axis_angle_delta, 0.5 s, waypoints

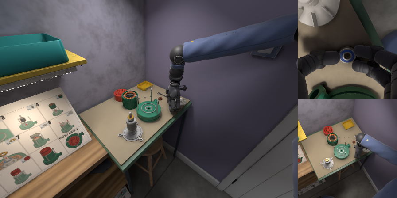R 709 -255 20, 0 0 -100, -100 -4 0, 21, tips 0 -24 158, 15 20 160, -15 19 160. Base. Head -8 36. Camera 142 -18 534, 80 -12 -60, -15 -99 0

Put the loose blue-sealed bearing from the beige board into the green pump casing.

position: -0.1 0.1 1.9; gripper: 0.6; thumb: 0.0 0.6 -0.3; index: 0.0 -0.5 -0.2; middle: 0.0 -0.5 -0.2
base: 0.0 0.0 0.0
head: 0.1 0.0
